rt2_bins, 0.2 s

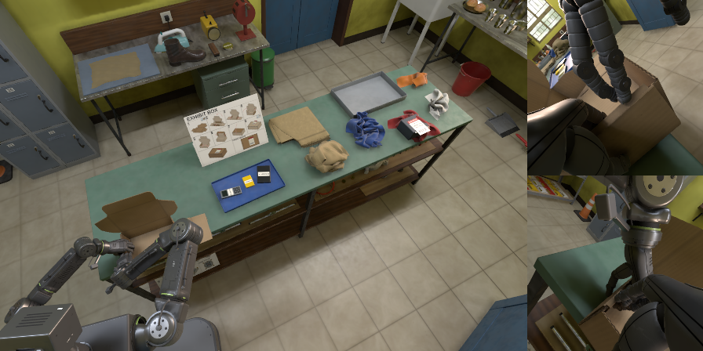R 391 6 908, 3 1 -100, 92 38 4, 81, tips 13 -11 103, 17 87 105, 4 90 106, -11 91 102, -24 88 86. L 482 36 853, 0 0 -100, -12 99 0, 12, tips 13 -30 103, 18 -55 105, 3 -56 104, -10 -56 102, -23 -55 92. Base. Camera -70 -502 2177, 51 -12 -85, -25 -97 -1

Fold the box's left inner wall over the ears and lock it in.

0 128 128 128 128 128 128 0 128 128 128 129 129 128 128 128 128 128 128 128 128 128 128 127 123 124 128 128 126 219 128 128 128 128 127 128 128 128 128 128 128 128 128 129 128 128 128 128
